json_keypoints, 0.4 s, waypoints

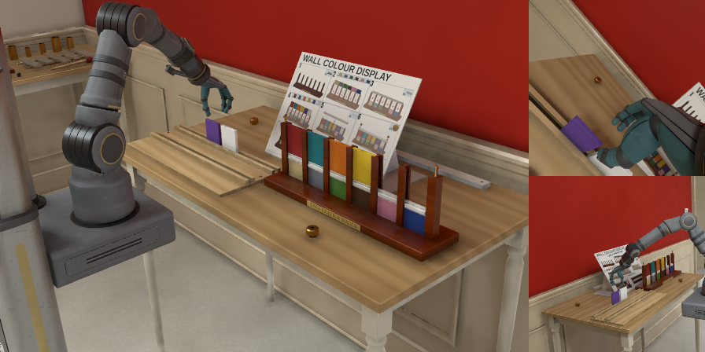R 523 227 903, 0 -1 -100, 100 -1 0, 40, tips 13 13 104, 18 66 106, 3 66 106. Base. Camera -429 -1206 1461, 56 72 -41, 78 -63 -5
{"arm": {"points": [523.1, 228.1, 1022.8, 493.3, 227.5, 902.7, 553.4, 227.2, 902.9], "thumb": [13.0, 13.2, 104.1], "index": [17.8, 66.1, 105.7], "middle": [3.0, 65.6, 105.6]}, "base": [0.0, 0.0, 0.000]}

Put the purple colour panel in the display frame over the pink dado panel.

{"arm": {"points": [522.8, 235.6, 1016.5, 493.2, 235.4, 896.3, 553.8, 235.1, 896.7], "thumb": [12.6, 13.5, 104.6], "index": [17.7, 65.9, 105.4], "middle": [3.0, 66.4, 105.6]}, "base": [-0.1, 0.3, 0.000]}
